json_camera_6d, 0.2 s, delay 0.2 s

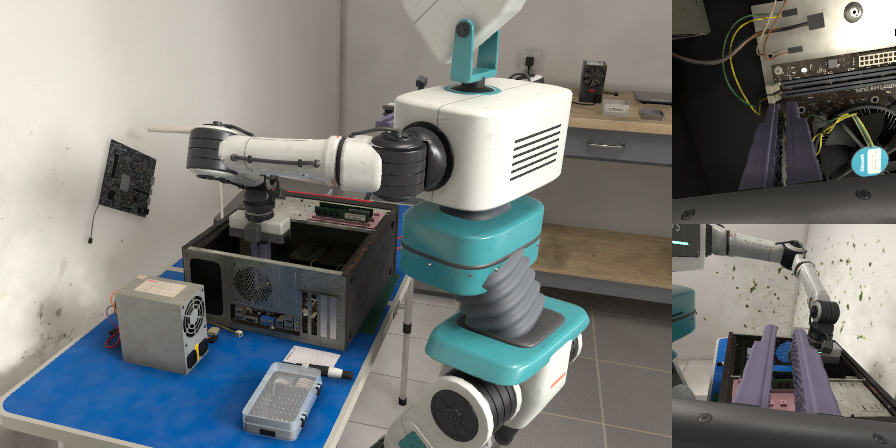R 120 -243 1629, -50 32 -81, -87 -20 46, 16. L -170 137 1504, -1 93 38, 94 14 -31, 5. Base. Camera 739, 1 -93 -38
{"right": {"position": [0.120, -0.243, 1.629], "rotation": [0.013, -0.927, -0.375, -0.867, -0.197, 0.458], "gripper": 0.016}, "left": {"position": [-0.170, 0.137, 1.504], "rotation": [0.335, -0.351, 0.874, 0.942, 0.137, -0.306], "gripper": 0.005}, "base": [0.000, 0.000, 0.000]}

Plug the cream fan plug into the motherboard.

{"right": {"position": [0.119, -0.243, 1.630], "rotation": [0.012, -0.927, -0.374, -0.867, -0.196, 0.458], "gripper": 0.016}, "left": {"position": [-0.170, 0.146, 1.508], "rotation": [0.335, -0.343, 0.878, 0.942, 0.136, -0.306], "gripper": 0.000}, "base": [0.000, 0.000, 0.000]}
